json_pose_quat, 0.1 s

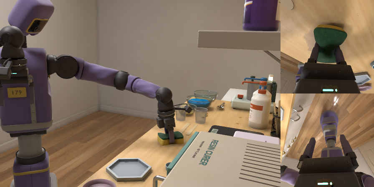R 353 3 235, 0 0 -100, 0 -100 0, 68. L 258 543 20, 2 17 -98, 100 -10 0, 40. Camera 1177 92 438, -92 32 -23, 33 95 2
{"right": {"position": [0.353, 0.003, 0.235], "rotation": [0.001, 1.000, 0.000, -0.002], "gripper": 0.068}, "left": {"position": [0.258, 0.543, 0.020], "rotation": [0.058, -0.737, -0.670, -0.066], "gripper": 0.040}}

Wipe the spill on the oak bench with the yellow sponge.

{"right": {"position": [0.352, 0.004, 0.236], "rotation": [0.001, 1.000, 0.001, 0.000]}, "left": {"position": [0.225, 0.544, 0.018], "rotation": [0.060, -0.737, -0.670, -0.061], "gripper": 0.038}}
